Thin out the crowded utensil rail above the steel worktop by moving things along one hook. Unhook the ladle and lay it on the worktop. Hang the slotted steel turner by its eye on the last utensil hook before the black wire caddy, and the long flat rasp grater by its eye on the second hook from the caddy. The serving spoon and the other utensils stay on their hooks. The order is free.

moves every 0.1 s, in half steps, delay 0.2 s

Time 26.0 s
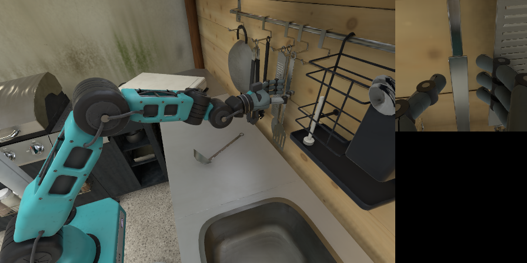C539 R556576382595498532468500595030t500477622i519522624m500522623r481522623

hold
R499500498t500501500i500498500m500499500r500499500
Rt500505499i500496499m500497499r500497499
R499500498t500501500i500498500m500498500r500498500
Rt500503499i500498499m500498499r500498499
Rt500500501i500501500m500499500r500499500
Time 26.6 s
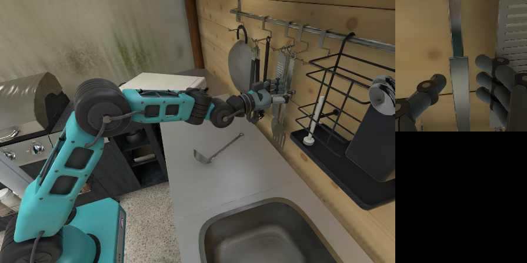C539 R556576381595498532468500595028t500478622i519520623m500521623r481521623

hold
Rt500500501i500499500m500499500r500499500
Rt500504500i500495500m500496500r500496500
Rt500506500m500496500r500496500
Ri500495500m500496500r500496500
Rt500506500i500495500m500496500r500496500
Rt500506500i500500501m500496500r500496500
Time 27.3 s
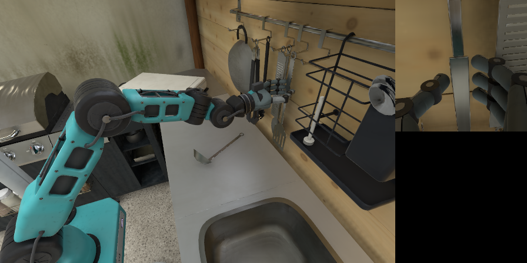C539 R556576381595498532468500595019t500483622i519515623m500516623r481516623

Rt500501499i500501500m500495500r500495500
Rt500506498i500497499m500498500r500498500
Rt500513494i500492497m500494498r500494498
Rt500521490i500488496m500491496r500491496
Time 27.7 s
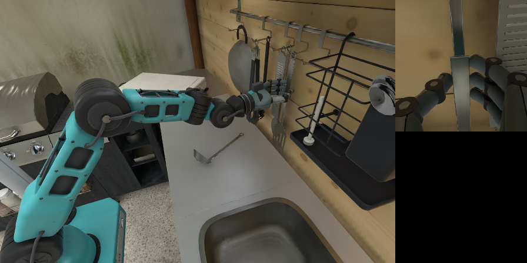C539 R556576381595498532468500595015t500484623i519515624m500514624r481514624

Rt500522489i500488496m500489495r500489495
R494496499499500503500
R487492499497500507500
R475490495496500515500
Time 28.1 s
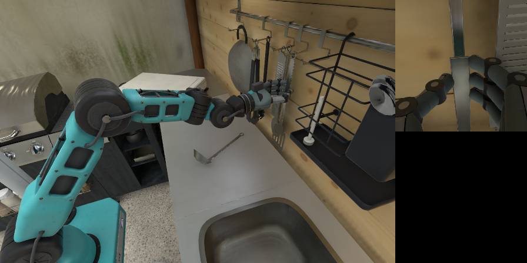C539 R556576381595498532468500595013t500486622i519513623m500513623r481513623

R468492492492500524500
R463490489490500528500
R463492489490500528500
R472494490493500522500
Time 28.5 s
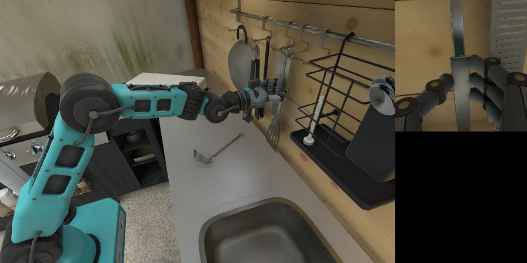C539 R552575380594509532468500595013t500486622i519514623m500513623r481513623

R482496495496500515500
hold
R497498499499500503500
hold
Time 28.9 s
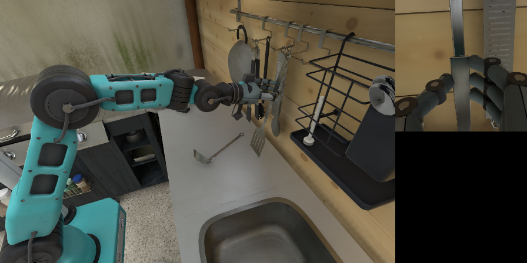C539 R546574379592525531468500595013t500486622i519513623m500513623r481513623

hold
R495496496
R488494493
R486486493
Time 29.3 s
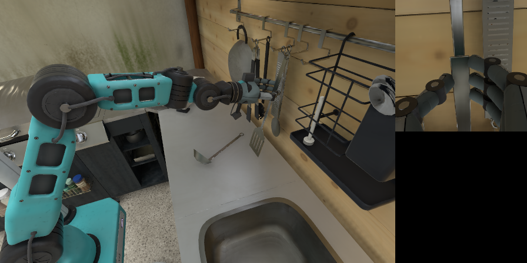C539 R545574378591527531468500595013t500486622i519514623m500513623r481513623

R485482496
R482478495
R483478492
R489480473
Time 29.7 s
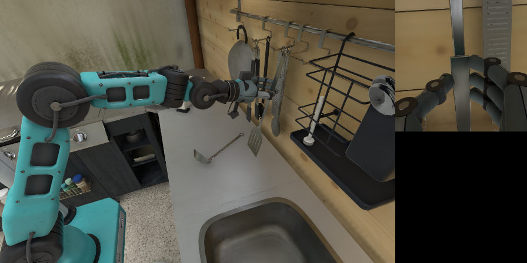C539 R542571377591526531468500595013t500486622i519514623m500513623r481513623

R497486453
R508492434
R516498431
R522506439i500487495m500489496
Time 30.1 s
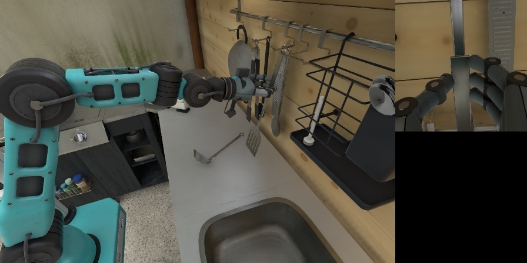C539 R541568372591526531468500595013t500486622i519514623m500513623r481513623

R522512458
R520516479
R517516496
R514518503
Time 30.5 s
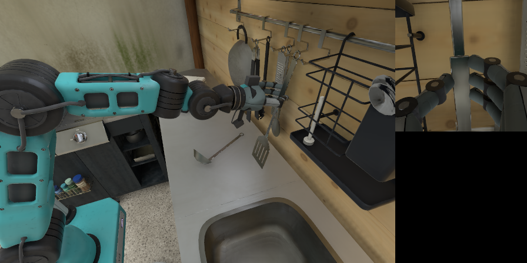C539 R545569360591526531468500595013t500486622i519513623m500513623r481513623

R512516504
R515516504501500497500
R518516505501500494500
R529514507504500485500
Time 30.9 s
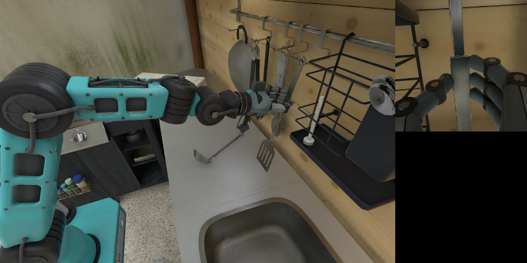C539 R548573360591526531468500595013t500486622i519513623m500513623r481513623

R541510511508500476500
R548508514510500472500
R545506513510500469500
R533506509508500476500
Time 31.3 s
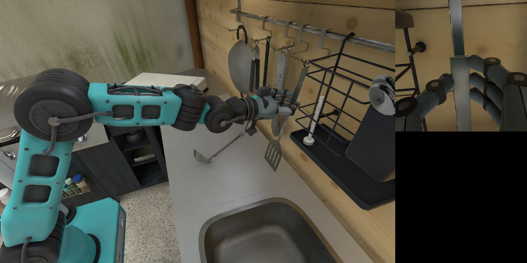C539 R554575361593516532468500595013t500486622i519513623m500513623r481513623

R519508507505500487500
R509504503
R504502502501500497500
R500500500
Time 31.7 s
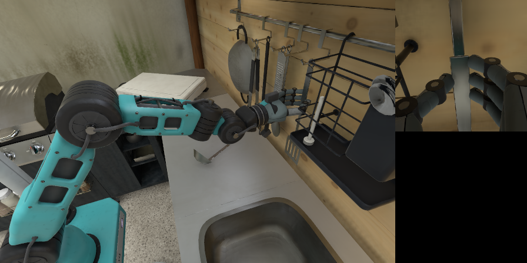C539 R561576364595499532468500595013t500486622i519513623m500513623r481513623

hold
Rt500516493i500491496m500491496r500492497
Rt500505498i500497499m500497499r500497499
Rt500499500i500501500m500501500r500501500
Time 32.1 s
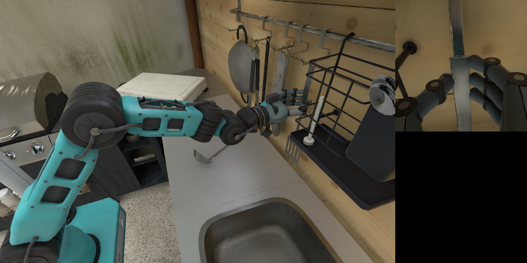C539 R561576364595498532468500595014t500485622i519514623m500514623r481514623

hold
Ri500501500m500501500r500501500
Rt500499500i500501500m500501500r500501500
Rt500497500i500503500m500503500r500503500
Rt500493500i500506500m500506500r500506500
Rm500505500r500505500
Rt500496500
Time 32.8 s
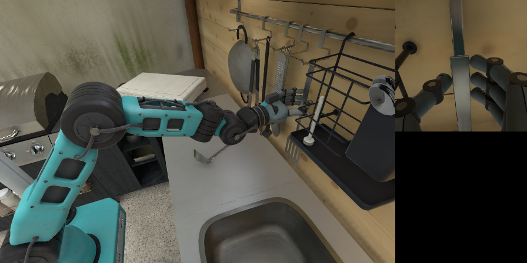C539 R561576364595498532468500595021t500481622i519517624m500517623r481517623

hold
hold
R497500499
R488500496
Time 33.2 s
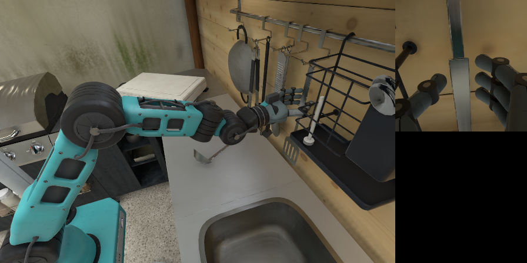C539 R561576364595498532468500595028t500478622i519521624m500521623r481521623

R472500495
R448500494
R428500498t500499500i500501500m500501500r500501500
R429498524501502502500t500496500i500504500m500504500r500504500
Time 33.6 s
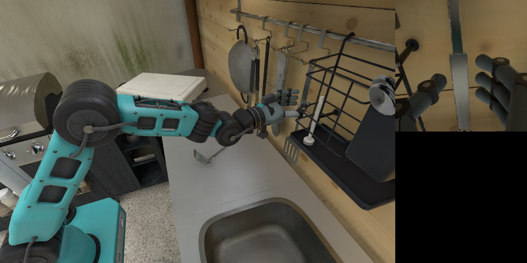C539 R555576363595498532468500595028t500478622i519521624m500521623r481521623

R442500554t500499500i500501500m500501500r500501500
R460500580498502501500t500496500i500503500m500504500r500504500
R479500587498502501500t500499500i500501500m500501500r500501500
R487500591499502503500t500496500i500504500m500504500r500504500
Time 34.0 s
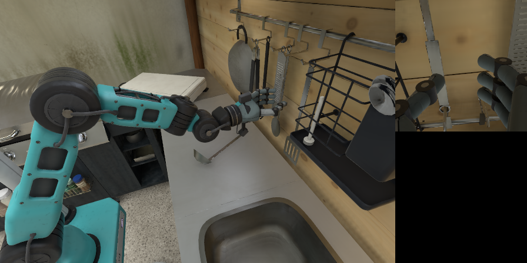C539 R543576372595499531468500595033t500475622i519523624m500523623r481523623

R489500584t500493500i500507500m500507500r500507500
R492500563500502500500t500490500i500510500m500510500r500510500
R495502542500502500500
R496500519
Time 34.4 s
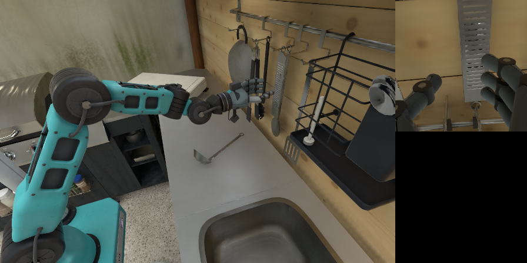C539 R541576387595500531469500595042t500471622i519528624m500528623r481528623

R498500508
hold
hold
R508500502
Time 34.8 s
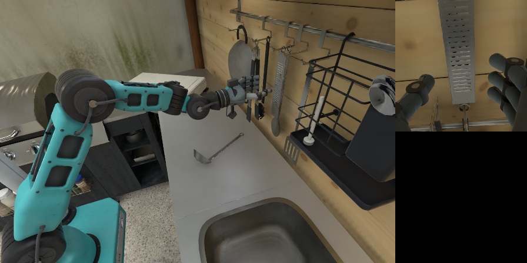C539 R540576391595500530470500595054t500465622i519534624m500534623r481534623

R519500504
R534502508
R545500513
R549500515
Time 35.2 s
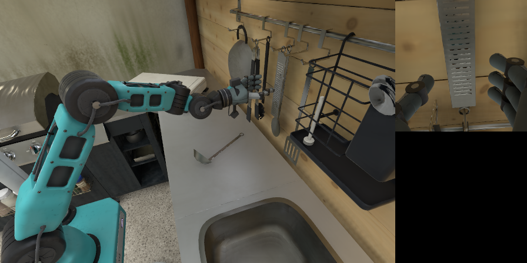C539 R544576392595500530470500595055t500465622i519534624m500534623r481534623

R543500514
R533500509
R521500505
R509498503
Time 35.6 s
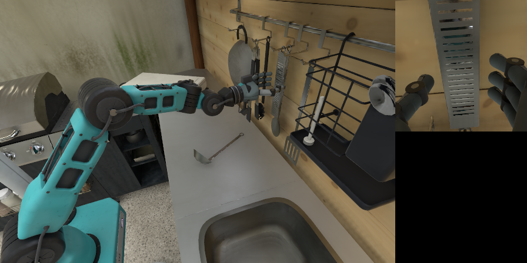C539 R553576395595500530470500595055t500465622i519534624m500534623r481534623

hold
hold
R500502500
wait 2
Rt500503500i500497500m500497500r500497500
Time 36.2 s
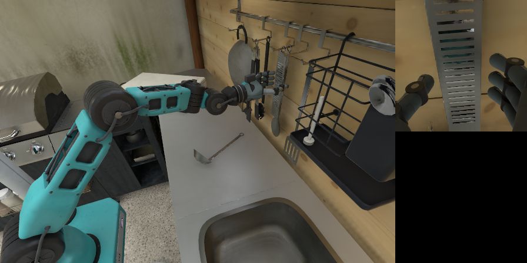C539 R554576395595500530470500595055t500465622i519534624m500534623r481534623

Rt500505500i500495500m500495500r500495500
hold
Rt500505500i500495500m500495500r500495500
Rt500505500i500494500m500495500r500495500
Rt500505500m500495500r500495500
Rt500506500i500494500m500495500r500495500
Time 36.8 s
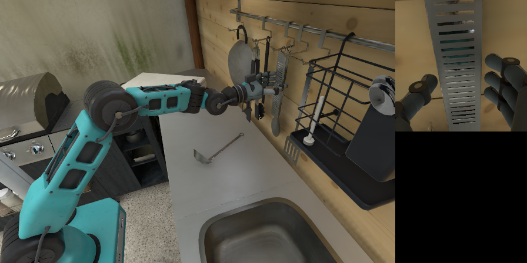C539 R554576395595500530470500595046t500469622i519530624m500530623r481530623

Rt500501500i500494500m500495500r500495500
Rt500505499i500497499m500498500r500498500
Rt500514496i500494498m500495499r500495499
Rt500522493i500491497m500492498r500492498
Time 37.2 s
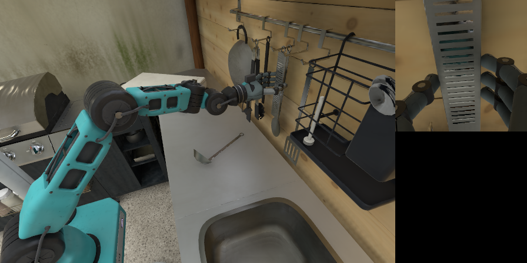C539 R554576395595500530470500595039t500471623i519525624m500525624r481525623

Rt500523492i500490497m500490497r500490497
R497498499i500488497m500488497r500488497
R494494502499500503500t500520493i500488497
R486492500498500508500t500511496i500491498m500492498r500492498
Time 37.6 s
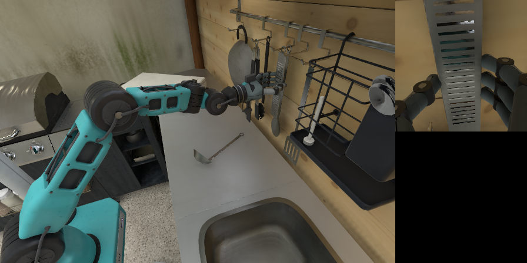C539 R554576395595500530470500595023t500482619i519520622m500520622r481521622

R476492497496500515500t500490506i500504502m500503502r500504502
R479494495496500512500t500491507r500505503
Rt500495504i500502502m500502502r500502502
Rt500508497i500495499m500495499r500494499
